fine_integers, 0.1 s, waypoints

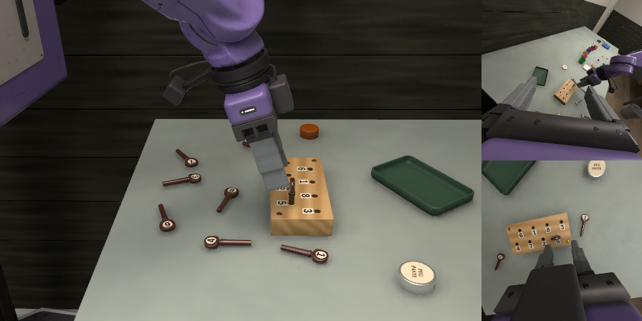R 521 -61 867, 30 4 -95, 14 -99 0, 38. L 522 217 1072, 50 -75 -44, -76 -62 18, 94. Camera 585 -621 1202, -16 85 -50, 98 18 -1
52063,-6111,86743,-30748,-2162,-4775,3782,52157,21719,107198,20901,-8569,11641,9400

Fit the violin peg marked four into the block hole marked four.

47587,-9079,85589,-29920,-2181,-8042,3782,52090,21684,107250,20909,-8574,11653,9400
